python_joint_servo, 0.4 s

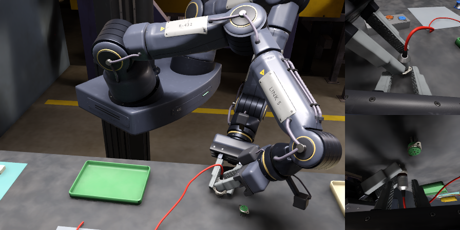R joints -25 85 -73 66 34 102 146, 448 -248 901, -71 -7 -70, 9 -100 1, 34. L joints -20 75 12 96 129 26 -5, 435 -239 867, 19 -85 -50, -98 -22 1, 33. Torso joints 563. Camera 701 -742 1405, -54 66 -52, 77 64 0
right.servo_j([-0.435, 1.481, -1.273, 1.145, 0.593, 1.778, 2.546])
right.gripper.move(0.034)
left.servo_j([-0.356, 1.304, 0.204, 1.670, 2.245, 0.450, -0.095])
left.gripper.move(0.033)
torso.move(0.563)

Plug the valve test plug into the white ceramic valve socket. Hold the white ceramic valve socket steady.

right.servo_j([-0.420, 1.424, -1.291, 1.032, 0.556, 1.898, 2.572])
left.servo_j([-0.354, 1.304, 0.205, 1.670, 2.241, 0.448, -0.093])
left.gripper.move(0.045)
